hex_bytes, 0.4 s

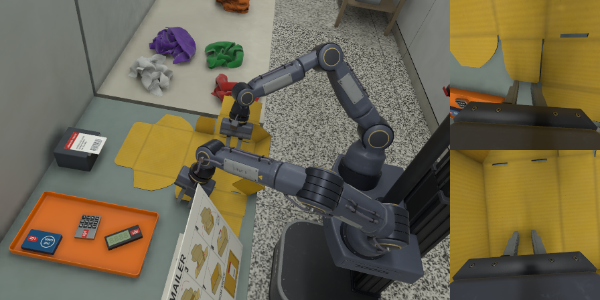R 132 941 861, -6 94 -34, -99 0 17, 25. L -22 940 632, -30 95 -10, 92 26 -29, 25. Base. Camera 958, 8 73 68, 99 -11 0

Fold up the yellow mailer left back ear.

800800800800800800C4D7F981B80578A8E65B4C69800800800
